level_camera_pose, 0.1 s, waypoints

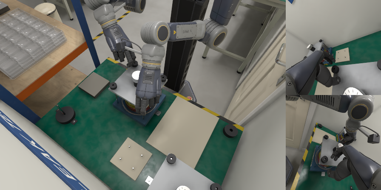R -74 504 498, 5 100 -5, 56 -7 -83, 38, tips 15 20 124, 24 74 125, 6 74 125, -10 40 67, -22 39 60. L -7 528 308, -2 100 -7, 17 7 98, 52, tips 15 -13 124, 24 -80 125, 7 -80 125, -10 -40 66, -21 -40 59. Base. Camera 691, -1 84 54, 100 2 0
R482626374505600495556493417038t500500500i500500500m500500500r500500500l500500500 L498632327498600493517507598052t500500500i500500500m500500500r500500500l500500500 B500500500

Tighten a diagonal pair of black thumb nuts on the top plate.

R488627375505600496567493426039i500499500 Lt500501500i500499500m500499500l499500500
